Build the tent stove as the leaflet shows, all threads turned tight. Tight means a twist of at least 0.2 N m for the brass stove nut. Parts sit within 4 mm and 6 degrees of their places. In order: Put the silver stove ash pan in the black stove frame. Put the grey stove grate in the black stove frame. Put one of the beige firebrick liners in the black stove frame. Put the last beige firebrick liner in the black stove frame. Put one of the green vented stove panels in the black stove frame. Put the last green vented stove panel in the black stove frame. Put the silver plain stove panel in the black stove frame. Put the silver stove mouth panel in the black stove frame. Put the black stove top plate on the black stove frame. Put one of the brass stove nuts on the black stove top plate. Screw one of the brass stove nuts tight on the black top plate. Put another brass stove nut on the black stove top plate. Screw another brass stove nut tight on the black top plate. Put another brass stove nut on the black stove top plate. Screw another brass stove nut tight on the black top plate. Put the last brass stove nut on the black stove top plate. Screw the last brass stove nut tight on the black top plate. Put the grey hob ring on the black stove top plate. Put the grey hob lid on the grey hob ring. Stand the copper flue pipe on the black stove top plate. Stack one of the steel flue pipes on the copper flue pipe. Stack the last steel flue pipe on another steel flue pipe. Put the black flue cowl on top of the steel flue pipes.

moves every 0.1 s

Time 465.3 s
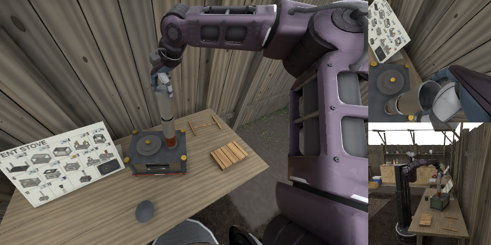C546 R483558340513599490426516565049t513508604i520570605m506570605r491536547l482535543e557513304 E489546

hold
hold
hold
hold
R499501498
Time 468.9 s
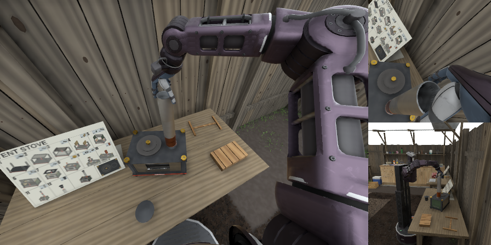C546 R483562340513599490426516565081t512492604i520588605m506588606r492534555l482533549e557514305 E489546

R499468498500499501500
R498465495500497501500
R496461490500495501500e496486491
R493469481501493500500
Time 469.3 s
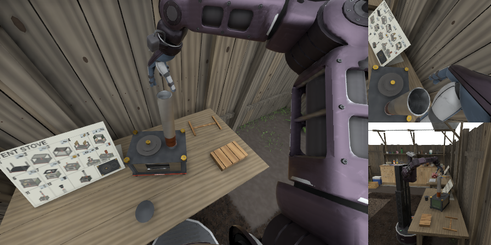C546 R483551339512599490424515563081t512490603i520589604m506590606r492534555l482533550e556510303 E489546

R489489471501492500500
R486514462501489501500
R484535458501487502500
R484549458501484502500e505512507
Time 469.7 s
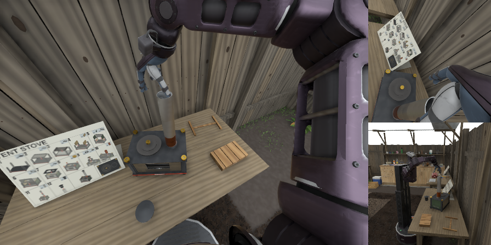C546 R478551326512599494416513552081t512490603i520589604m506590606r492534555l482533550e558509302 E489546

R484555458500482502500e500514510
R484555458500481502500
R485556458500481503500
R485556459501480503500
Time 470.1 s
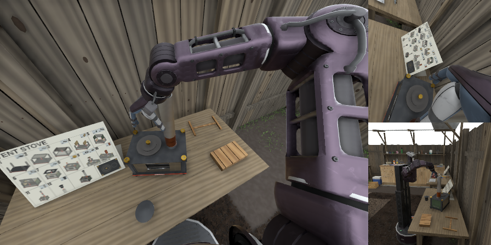C546 R473570312510599497406511533081t512490603i520589604m506590606r492534555l482533550e556515306 E489546

R485555459500480503500e482524516
R485555459500480503500e477526516
R485555459500479503500e473532517
R485555460500480503500e471539517
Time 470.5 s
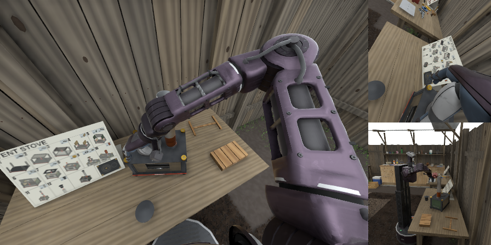C546 R466594295506600500400506503081t512490603i520589604m506590606r492534555l482533550e547526312 E489546

R486556461499481503500e470546515
R486558462499481503500e470552512
R487559464499482503500e471555508
R488561468500483503500
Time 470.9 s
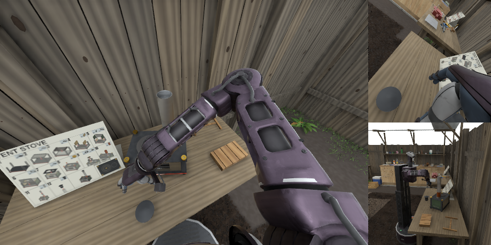C546 R461616281503600500403503477081t512490603i520589604m506590606r492534555l482533550e536544317 E489546

R490563472500485503500
R492560479500487502500e487560495
R495554486499490501500e496556492
R497542492499493501500e502546491
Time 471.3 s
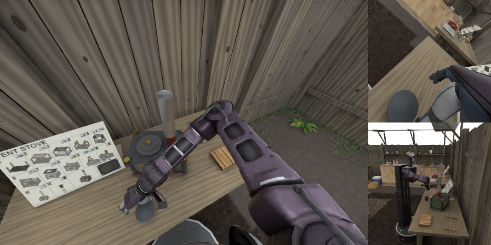C546 R458639272500600499408500460081t512490603i520589604m506590606r492534555l482533550e529567316 E489546

R499528496500496501500e504530493
R500515498e504516496
Re502507498
hold
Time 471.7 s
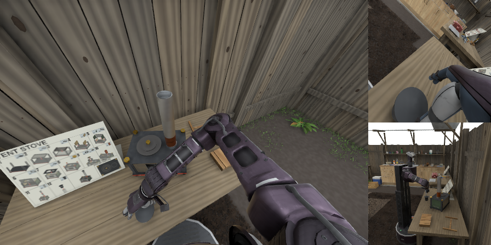C546 R458647271499600499410499457081t512490603i520589604m506590606r492534555l482533550e530576314 E489546

R499500500
hold
R499501500
R500509500
R500518500e502515495
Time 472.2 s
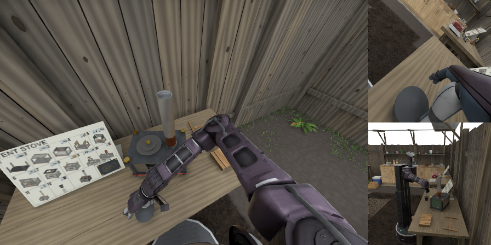C546 R458649271499600499410499457081t512490603i520589604m506590606r492534555l482533550e530577314 E489546

R500526499e504525491
R499528499e503525490
R499524499e502520491
R499516500e502514494
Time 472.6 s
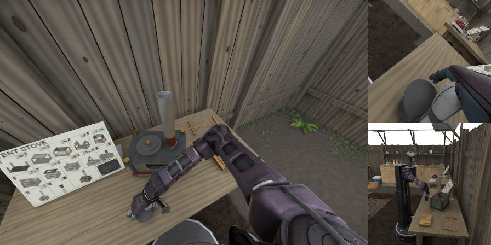C546 R458659271499600499410499457081t512490603i520589604m506590606r492534555l482533550e531586310 E489546

R500508499e502509496
R500503500e501504498
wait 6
R500500500
hold
hold
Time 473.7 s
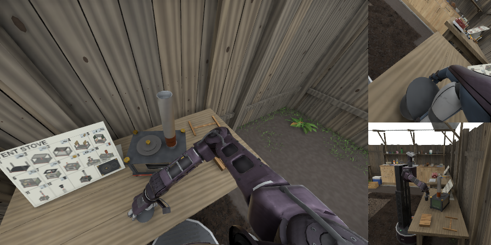C546 R458661271499600499410499457081t512490603i520589604m506590606r492534555l482533550e532588309 E489546

hold
Rt500509501i500495501m500495500
hold
Ri500494501
Rt500500501i499500500m500496499
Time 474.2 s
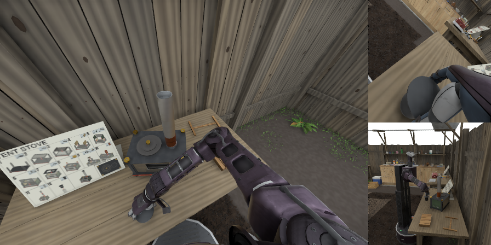C546 R458661271499600499410499457076t512496604i520585605m506585606r492534555l482533550e532588309 E489546

Rm500496499
Rm500496500
Rt500508501i500496501m500500501
Rt500513502i500493502m500498501r500500498l500500499
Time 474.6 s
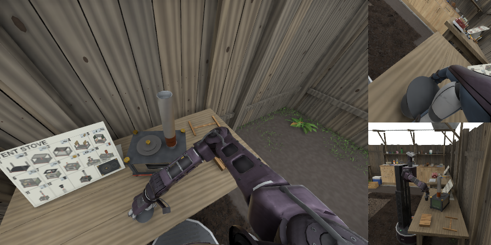C546 R458661271499600499410499457077t512495605i520586605m506583605r492534555l482533550e532588309 E489546

Rt500516502i500491502m500495501l501500498
Rt500513501m500493500r500500498
Ri500490502r500500498l501500498
Rt501513501r500500498l500500498
Ri500492501m500495500r500500498
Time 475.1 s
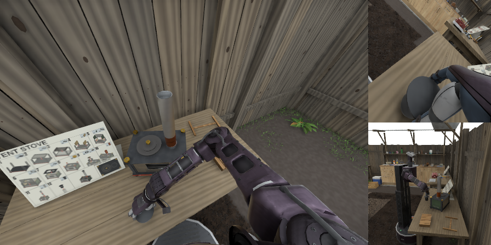C546 R458661271499600499410499457074t512497605i520585605m506582605r492534552l482533547e532588309 E489546

Rr500500498l500500498
hold
R499498499r500500498l500501498
R499491499
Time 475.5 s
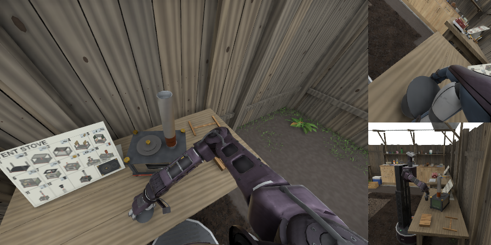C546 R458661271499600499410499457073t512497605i521584605m506582605r492534550l482533545e532588309 E489546

R499483500i499492502r500501498
R500476501
R501470502500502500500
R502461505500505500500r500501499l500501499
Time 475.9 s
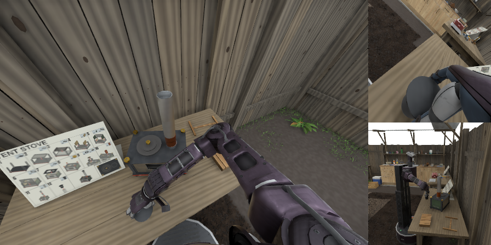C546 R458652272499600500409499458073t512497605i520585605m506582605r492535548l482534544e533583311 E489546

R503453508500506500500
R503449510500508500500
R504447512500509499500
R504446513500510499500
